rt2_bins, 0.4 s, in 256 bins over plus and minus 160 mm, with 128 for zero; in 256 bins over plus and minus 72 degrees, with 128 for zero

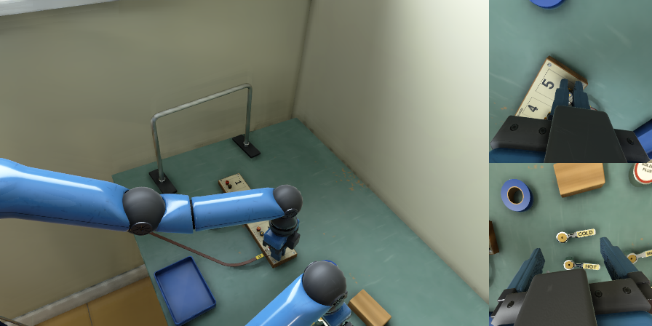R 596 -288 94, 29 -4 -96, -10 -100 1, 94. L 649 -86 37, 3 -2 -100, -98 -20 -3, 11. Camera 209 -399 888, 49 52 -70, 76 -64 5

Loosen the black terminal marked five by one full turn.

0 128 128 128 128 128 128 0 133 131 128 127 130 190 198
